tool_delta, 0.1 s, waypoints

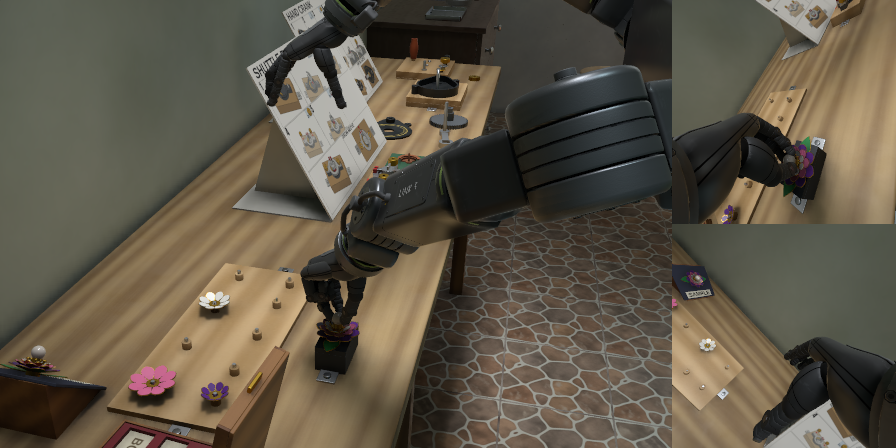R -40 312 1012, 0 100 0, -99 0 15, 81, tips 13 -10 103, 18 89 104, 3 90 105, -11 90 102, -24 88 86. L 8 515 775, 0 100 -1, 64 -1 -77, 7, tips 12 -30 104, 21 -48 105, 5 -51 104, -9 -35 47, -18 -36 43. Base. Camera 582, 0 45 89, 100 -1 0

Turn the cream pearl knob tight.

R499500500 L499499500501500555493t501493498i499504499m500503499r500500500l501501501 B500500500
